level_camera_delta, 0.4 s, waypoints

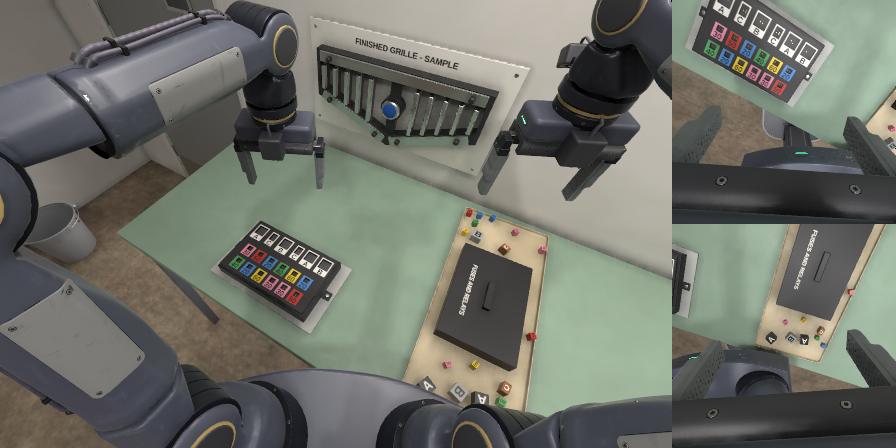R 275 314 306, 0 100 0, 100 0 -10, 110. L -89 375 389, 0 100 0, 100 0 -9, 110. Base. Head 5 52. Camera 760, 0 79 61, 100 0 0

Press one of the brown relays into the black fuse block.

R498499499500500500500 L499499499500500500500 B551526575
